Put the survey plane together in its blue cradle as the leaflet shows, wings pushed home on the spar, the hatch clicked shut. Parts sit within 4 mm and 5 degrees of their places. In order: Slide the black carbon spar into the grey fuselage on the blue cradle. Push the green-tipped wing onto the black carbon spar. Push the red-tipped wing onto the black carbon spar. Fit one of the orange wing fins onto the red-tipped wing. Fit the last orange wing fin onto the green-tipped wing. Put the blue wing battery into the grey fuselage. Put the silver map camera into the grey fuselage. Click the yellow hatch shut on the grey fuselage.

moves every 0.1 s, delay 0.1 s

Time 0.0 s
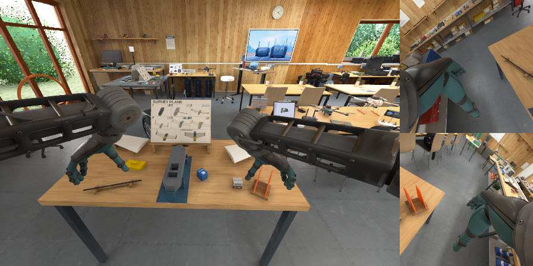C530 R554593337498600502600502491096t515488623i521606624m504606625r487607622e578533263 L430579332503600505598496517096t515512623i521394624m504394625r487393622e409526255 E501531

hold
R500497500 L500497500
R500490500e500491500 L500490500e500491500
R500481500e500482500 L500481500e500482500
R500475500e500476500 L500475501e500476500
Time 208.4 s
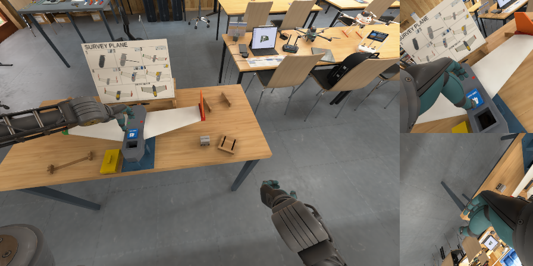C555 R577627283578547540439569539033t515523624i521571626m504571626r488571621e602619190 L428628359507600501501501400066t514494625i523413625m506413626r490460566e361556270 E531555

L543505513502524510500
L546506511503525510500
L547506510503525510500
L549507508503525509500
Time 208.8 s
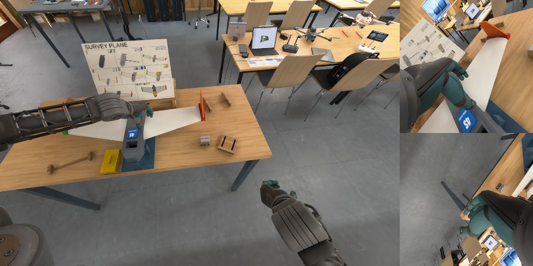C555 R577627283578547540439569539033t515523624i521571626m504571626r488571621e602619190 L445631364493600505467502406066t515494625i523413625m506413626r490460566e367563284 E531555

L550507507504525509500
L552507504504525508500
L554506502504525508500
L553509499504525506500e530518526
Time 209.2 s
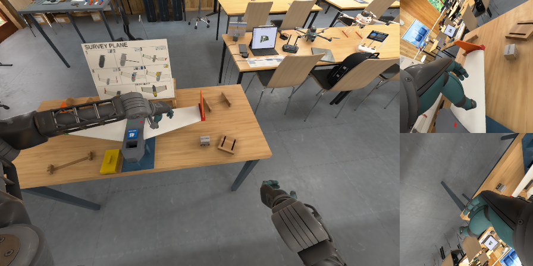C555 R577627283578547540439569539033t515523624i521571626m504571626r488571621e602619190 L466633366484598513436500423066t515494625i523413625m506413626r490460566e377572296 E531555

L552512497504524505500e529514523
L548517493503523503500
L546521490502522502500
L544525488501521500500
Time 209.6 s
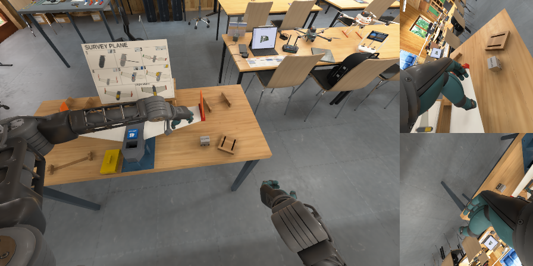C555 R577628283578547540439569539033t515523624i521571626m504571626r488571621e602619190 L486639365484596524415498448066t515494625i523413625m506413626r490460566e389579306 E531555

L543526487500521499500
L541526487500520499500
L540525488500520499500
L534521490500516499500
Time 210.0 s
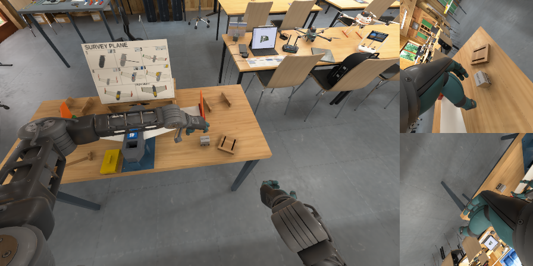C555 R577628283578547540439569539033t515523624i521571626m504571626r488571621e602619190 L504649360492596528403499475066t515494625i523413625m506413626r490460566e399586311 E531555

L524516493501512499500
L512508496501507499500
L504503498
hold
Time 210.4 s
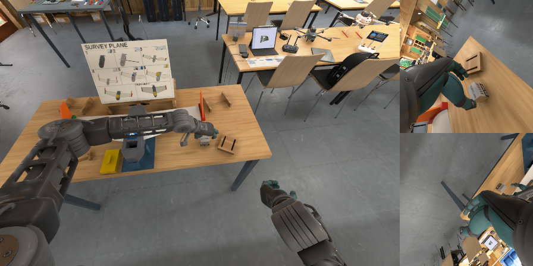C555 R577628283578547540439569539033t515523624i521571626m504571626r488571621e602619190 L513655357497596529401500490066t515494625i523413625m506413626r490460566e407590313 E531555

hold
L500506502499499500500e501499501
L500512504e504500502
L501517506499500500500
L501518506
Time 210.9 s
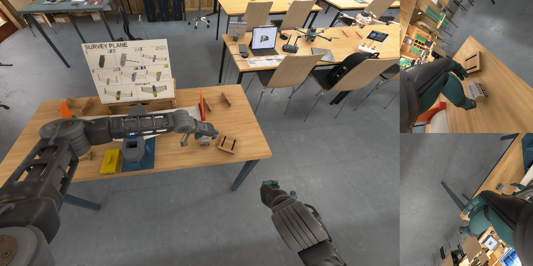C555 R577627283578547540439569539033t515523624i521571626m504571626r488571621e602619190 L513657358497596529401500489066t515494625i523413625m506413626r490460566e408590313 E531555

L499518505
L499514504
L500508502
L500503501
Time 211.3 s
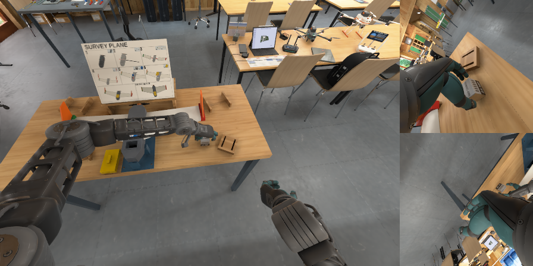C555 R577627283578547540439569539033t515523624i521571626m504571626r488571621e602619190 L513664360497596528401500489066t515494625i523413625m506413626r490460566e410592313 E531555

hold
hold
Lt500495500i500505500m500505500
hold
Li500505500m500505500
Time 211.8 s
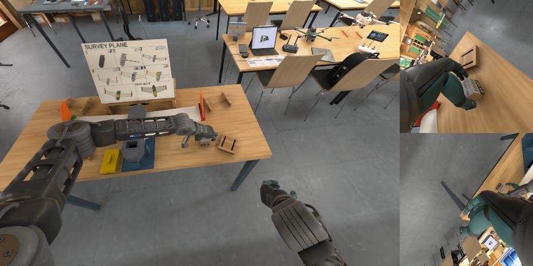C555 R577627283578547540439569539033t515523624i521571626m504571626r488571621e602619190 L513665360497596528401500489064t515493625i523414625m506414626r490460566e410593313 E531555

Lt500496500i500505500m500505500
Lt500496500i500505500m500505500
Lt500496500i500505500m500505500
Lt500496500i500505500m500506500
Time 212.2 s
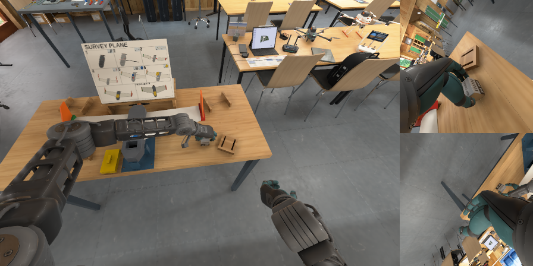C555 R577627283578547540439569539033t515523624i521571626m504571626r488571621e602619190 L513664360497596528401500489051t515487625i523421625m506421626r490460566e410593313 E531555

Lt500496500i500505500m500506500
Li500501500m500502499
Lt501488498i500504499m500504498r500500498
Lt502479496i499508498m500508497r500500497
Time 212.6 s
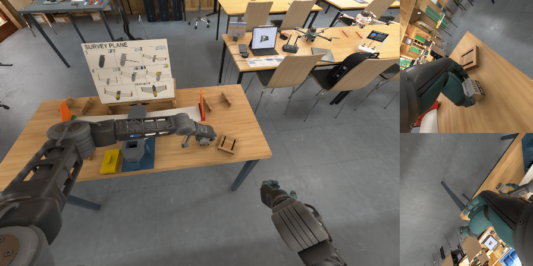C555 R577627283578547540439569539033t515523624i521571626m504571626r488571621e602619190 L513664360497596528401500489047t515486625i524424626m506424626r490460566e410593313 E531555

Lt502478496i499510498m499510497
Lt501478496i499512498m499512497r500500497
Lr500500497
Lm500512497
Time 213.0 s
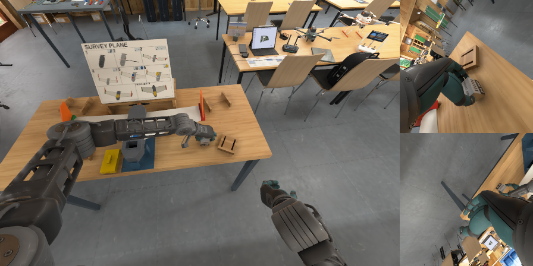C555 R577627283578547540439569539033t515523624i521571626m504571626r488571621e602619190 L513665360497596528401500489045t515484624i523424625m506424625r490460562e410593313 E531555

Lr500499497
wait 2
Lr500499498
L500496500
L500489500
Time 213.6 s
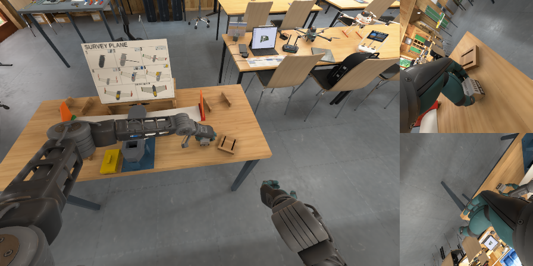C555 R577627283578547540439569539033t515523624i521571626m504571626r488571621e602619190 L513665360497596528401500489045t515484624i524425625m506425625r490458558e410593313 E531555

L497478500r500499499
L491469499
L483461497
L474456495
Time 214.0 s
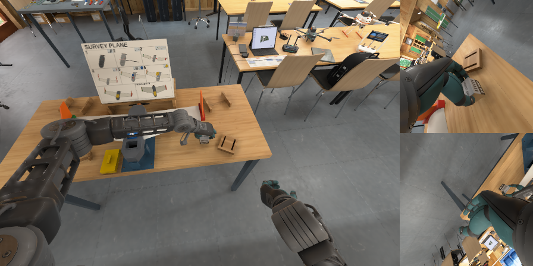C555 R577627283578547540439569539033t515523624i521571626m504571626r488571621e602619190 L511657360497596528401500489045t515484624i524425625m506425625r490457556e407590313 E531555

L469454493
L467454492
L465457492
L460461492
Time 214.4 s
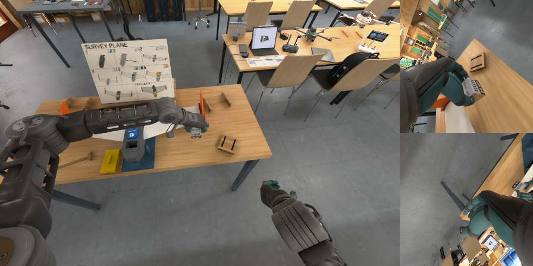C555 R577627283578548540438569539033t515523624i521571626m504571626r488571621e602619190 L500639357497596528401500489045t515484624i524425625m506425625r490457556e394581309 E531555

L459469492
L463479492
L472488493
L481494495
